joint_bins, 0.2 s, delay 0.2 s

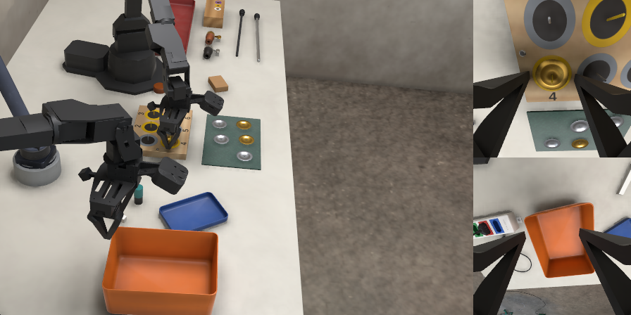R joints 45 -7 107 -2 83 43, 283 -257 177, -2 -6 -100, -4 100 -6, 66. L joints 55 11 115 1 55 59, 262 175 33, -1 0 -100, -7 100 0, 55. Camera 553 -926 913, -9 77 -63, 98 19 10

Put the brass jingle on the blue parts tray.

128 128 128 128 128 128 255 128 128 128 128 127 128 181
